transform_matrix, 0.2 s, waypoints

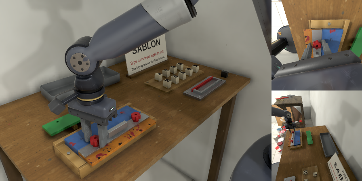R 449 326 70, 0 -1 -100, 95 31 0, 36. Base. Camera 44 571 455, 64 -61 -47, -69 -72 -1
matrix: -0.314 0.950 0.001 0.449 0.950 0.314 -0.009 0.326 -0.009 -0.002 -1.000 0.070; gripper: 0.036
base: 0.000 0.000 0.000

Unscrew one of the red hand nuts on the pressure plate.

matrix: -0.039 0.999 -0.002 0.450 0.999 0.039 -0.001 0.326 -0.001 -0.002 -1.000 0.070
